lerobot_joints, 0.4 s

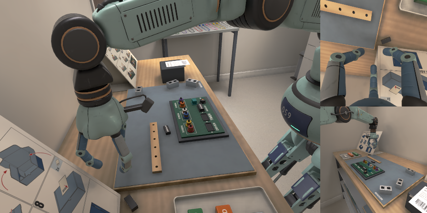R joints -20 63 29 -2 81 -51, 652 234 105, 0 0 -100, 33 94 0, 51, tips 0 -33 147, 29 17 146, -29 17 147. Torso joints 290. Base. Camera 545 550 417, -1 -85 -52, -99 7 -9
{"j1.pos": -19.5, "j2.pos": 63.4, "j3.pos": 28.6, "j4.pos": -2.2, "j5.pos": 81.3, "j6.pos": -51.0, "grip.pos": 36, "thumb_x.pos": 0.0, "thumb_y.pos": -33.0, "thumb_z.pos": 146.7, "index_x.pos": 28.8, "index_y.pos": 16.9, "index_z.pos": 146.5, "middle_x.pos": -29.1, "middle_y.pos": 16.8, "middle_z.pos": 146.8, "t1.pos": 289.9, "forward.pos": 0.0, "left.pos": 0.0, "turn_left.pos": 0.0}

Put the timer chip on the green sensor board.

{"j1.pos": -17.8, "j2.pos": 55.6, "j3.pos": 49.7, "j4.pos": -2.0, "j5.pos": 68.2, "j6.pos": -31.4, "grip.pos": 35, "thumb_x.pos": 0.0, "thumb_y.pos": -33.6, "thumb_z.pos": 146.7, "index_x.pos": 29.2, "index_y.pos": 17.4, "index_z.pos": 146.4, "middle_x.pos": -28.9, "middle_y.pos": 16.8, "middle_z.pos": 146.9, "t1.pos": 289.8, "forward.pos": 0.0, "left.pos": 0.0, "turn_left.pos": 0.0}
